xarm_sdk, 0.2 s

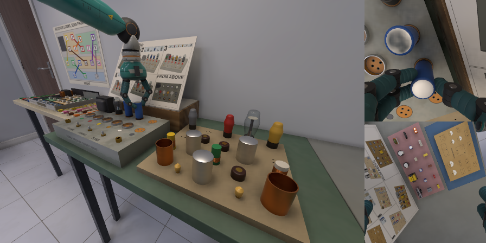R 297 -365 333, 0 1 -100, 0 100 1, 126, tips 0 -75 146, 12 74 147, -12 74 147. L 372 555 100, 0 -2 -100, 100 -9 0, 18, tips 0 17 143, 12 -17 145, -12 -19 145. Base. Head 49 23. Camera 168 69 236, 61 69 -39, 75 -66 0
right.set_servo_cartesian([296.8, -365.4, 333.4, 179.6, 0.0, 179.9])
right.set_gripper_position(850)
right.move_thumb(0.0, -74.9, 145.6)
right.move_index(11.5, 73.6, 146.7)
right.move_middle(-11.5, 73.6, 146.7)
left.set_servo_cartesian([372.0, 555.3, 99.6, 179.8, 1.4, 84.7])
left.set_gripper_position(121)
left.move_thumb(0.0, 17.2, 143.3)
left.move_index(11.5, -17.2, 144.8)
left.move_middle(-11.5, -18.5, 145.4)
base.move(0.0, 0.0, 0.0)
head.move(48.7, 22.9)

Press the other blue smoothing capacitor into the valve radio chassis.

right.set_servo_cartesian([297.0, -364.9, 333.5, 179.6, 0.0, 179.9])
left.set_servo_cartesian([371.3, 556.0, 99.6, 179.8, 1.4, 84.8])
left.set_gripper_position(22)
left.move_thumb(0.0, -9.9, 128.5)
left.move_index(11.5, 3.6, 135.9)
left.move_middle(-11.5, 5.4, 135.3)
